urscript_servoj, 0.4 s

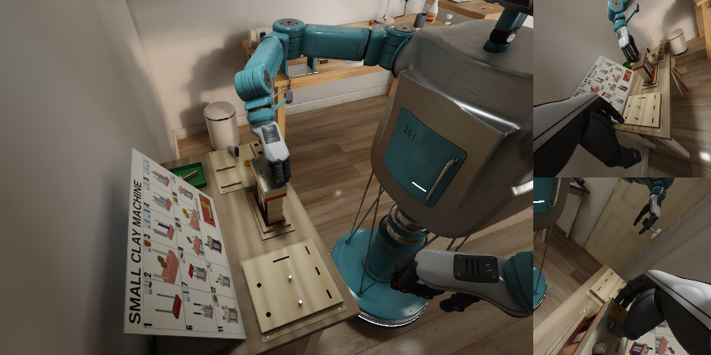R joints 101 38 -92 95 113 -59 -37, 489 -85 197, 0 -1 -100, 3 100 -1, 29, tips 15 24 124, 24 68 125, 6 70 125. L joints 100 85 -78 129 100 -64 -1, 400 280 253, 0 0 -100, -69 72 0, 35, tips 15 -12 125, 15 -81 126, 7 -43 74. Torso joints 284. Base. Camera 658 340 667, -22 -65 -72, -94 35 -3
servoj([1.7608, 0.6714, -1.6008, 1.6655, 1.9767, -1.0326, -0.6512]) # right
rq_move(177) # right
set_thumb([0.015, 0.024, 0.124]) # right
set_index([0.024, 0.068, 0.125]) # right
set_middle([0.006, 0.070, 0.125]) # right
servoj([1.7539, 1.4840, -1.3585, 2.2521, 1.7479, -1.1159, -0.0231]) # left
rq_move(161) # left
set_thumb([0.015, -0.012, 0.125]) # left
set_index([0.015, -0.081, 0.126]) # left
set_middle([0.007, -0.043, 0.074]) # left
set_torso([0.284])
set_base([0.000, 0.000, 0.0000])

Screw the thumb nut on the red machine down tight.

servoj([1.6845, 0.4784, -1.4903, 1.3309, 2.1460, -1.4460, -1.3047]) # right
rq_move(200) # right
set_thumb([0.015, 0.028, 0.124]) # right
set_index([0.024, 0.064, 0.125]) # right
set_middle([0.006, 0.064, 0.125]) # right
servoj([1.7539, 1.4831, -1.3586, 2.2536, 1.7464, -1.1159, -0.0206]) # left
set_index([0.015, -0.082, 0.126]) # left
